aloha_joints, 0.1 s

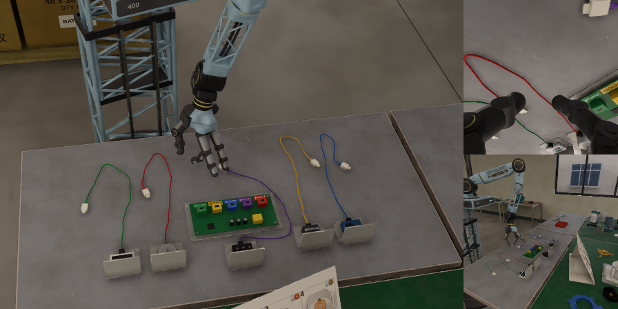R joints -19 64 -6 134 36 -25 -42, 459 -9 106, 14 -32 -94, 91 42 -1, 33, tips 0 -32 176, 30 123 158, 0 25 178, -30 125 156. Torso joints 779. Camera 1680 -547 1569, -59 33 -74, 45 89 4
[-0.336, 1.125, -0.112, 2.331, 0.637, -0.430, -0.739, 0.22, 0.000, -0.032, 0.176, 0.030, 0.123, 0.158, 0.000, 0.025, 0.178, -0.030, 0.125, 0.156, 0.779]

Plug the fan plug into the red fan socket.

[-0.277, 1.145, -0.129, 2.374, 0.446, -0.565, -0.801, 0.10, 0.000, -0.021, 0.173, 0.030, 0.120, 0.161, 0.000, 0.010, 0.173, -0.030, 0.121, 0.159, 0.779]
